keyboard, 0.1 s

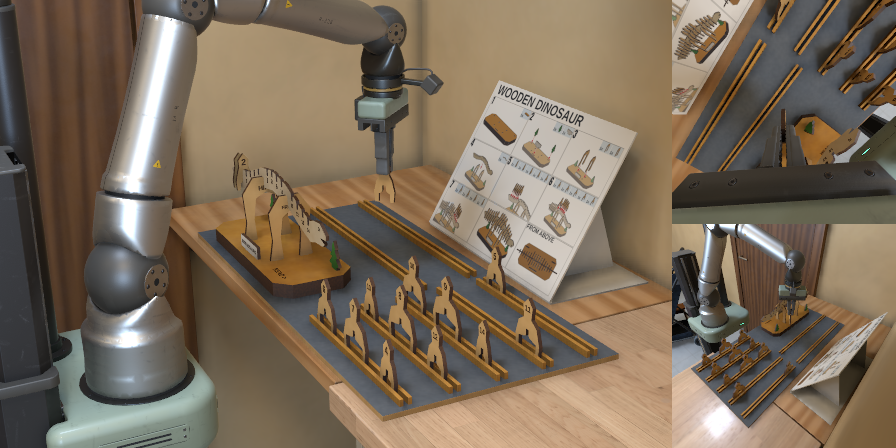R 62 547 1759, 0 100 0, -39 0 -92, 5. Base. Camera 750, -1 34 94, 100 3 0

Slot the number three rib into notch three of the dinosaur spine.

> a18 r7 w15 q4 x5
